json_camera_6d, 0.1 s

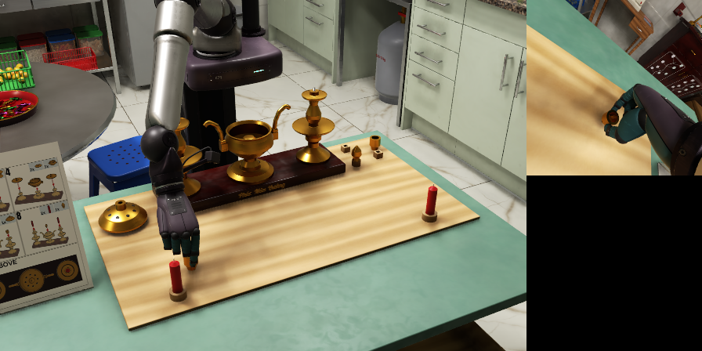R -149 165 1254, 3 86 50, 35 46 -81, 15, tips 15 24 124, 15 65 125, 7 45 63, -10 42 56, -22 42 51. Base. Camera 809, -3 -86 -50
{"arm": {"position": [-0.149, 0.165, 1.254], "rotation": [0.937, -0.200, 0.288, 0.349, 0.464, -0.814], "gripper": 0.015, "thumb": [0.015, 0.024, 0.124], "index": [0.015, 0.065, 0.125], "middle": [0.007, 0.045, 0.063], "ring": [-0.010, 0.042, 0.056], "little": [-0.022, 0.042, 0.051]}, "base": [0.000, 0.000, 0.000]}

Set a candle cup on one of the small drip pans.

{"arm": {"position": [-0.149, 0.165, 1.253], "rotation": [0.937, -0.200, 0.288, 0.349, 0.464, -0.814], "gripper": 0.017, "thumb": [0.015, 0.022, 0.124], "index": [0.016, 0.067, 0.125], "middle": [0.007, 0.045, 0.063], "ring": [-0.010, 0.041, 0.056], "little": [-0.021, 0.042, 0.051]}, "base": [0.000, 0.000, 0.000]}
